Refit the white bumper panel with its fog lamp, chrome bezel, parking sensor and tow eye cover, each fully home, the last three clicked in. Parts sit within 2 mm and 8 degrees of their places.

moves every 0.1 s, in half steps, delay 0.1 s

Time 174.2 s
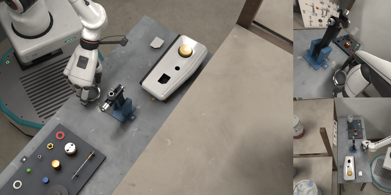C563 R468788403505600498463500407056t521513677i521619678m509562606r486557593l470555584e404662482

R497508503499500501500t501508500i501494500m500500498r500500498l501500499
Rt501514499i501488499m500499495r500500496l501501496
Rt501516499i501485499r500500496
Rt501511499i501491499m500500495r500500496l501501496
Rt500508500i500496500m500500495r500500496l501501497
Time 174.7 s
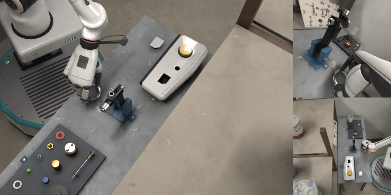C563 R468789403505600498464500407043t521521676i522610678m509561601r486557590l470556580e403662482

Rt500503500i499501500r500500496l500501497
Rt500504500i499500500m500500496r500501497l500501497
R496506499m500501498r499502498l500500499
Rt500505500i500497500m500501500
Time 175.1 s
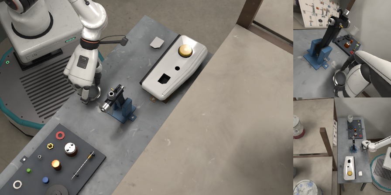C563 R468789403505600498464500407043t521522676i521610678m509561595r486558585l470558577e403662482

R497506500r500501500
Rt500506500r500500501l500500501
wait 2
R500492503
R508476510
R528460525499502501500
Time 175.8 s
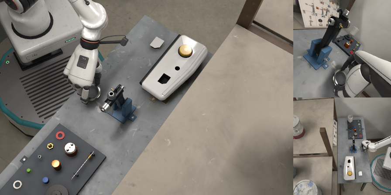C563 R468788404505600498463500407042t521523676i521610678m509562596r486558586l469558578e403662483

R547454540
R566458549500502500500
R579464553
R591466552
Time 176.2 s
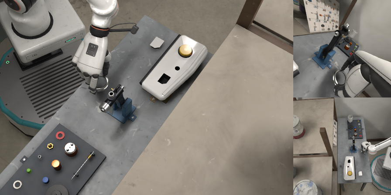C563 R477779411504600496462498408042t521523676i521611678m509562596r486558586l469558578e403662483

R593470546503500500500
R597472542
R598474540
R598478540
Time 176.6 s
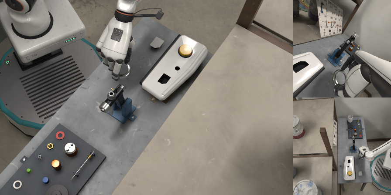C563 R498772421504600496461498408042t521523676i521611678m509562596r486558586l469558578e415664481

R598480537
R601482537501498499500
R600484536
R600486536501496499500
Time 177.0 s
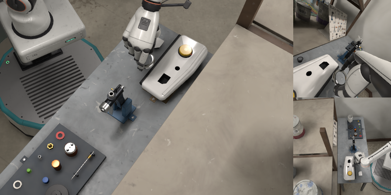C563 R520768430503600496461498408042t521523676i521611678m509562596r486558586l469558578e431668480

R598488535
R585494528
R566500522501498496500t499504500i501496500m500500501
R542504513
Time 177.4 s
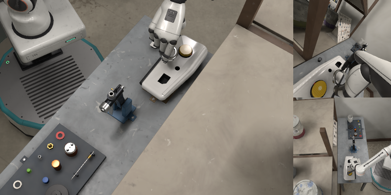C563 R541765437503600496462498407042t521523676i521611678m509562596r486558586l469558578e447677481

R519506506
R504504501
hold
hold
